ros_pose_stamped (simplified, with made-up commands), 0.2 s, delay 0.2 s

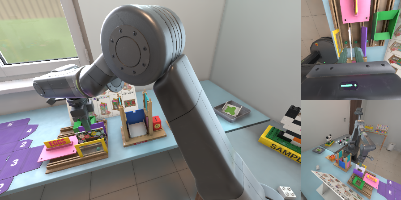R 514 387 904, 0 0 -100, 100 -1 0, 23. Base. Camera 21 242 1303, 81 -22 -54, -29 -96 -3
pose: {position: {x: 0.5137, y: 0.3865, z: 0.9036}, orientation: {x: -0.709, y: -0.705, z: 0.001, w: 0.001}}
gripper: {position: 0.0227}
base: {forward: 0.0000, left: 0.0000, turn_left: 0.000}

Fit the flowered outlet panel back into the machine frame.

pose: {position: {x: 0.5138, y: 0.3856, z: 0.8944}, orientation: {x: -0.709, y: -0.705, z: 0.001, w: 0.001}}
base: {forward: -0.0002, left: 0.0002, turn_left: 0.000}
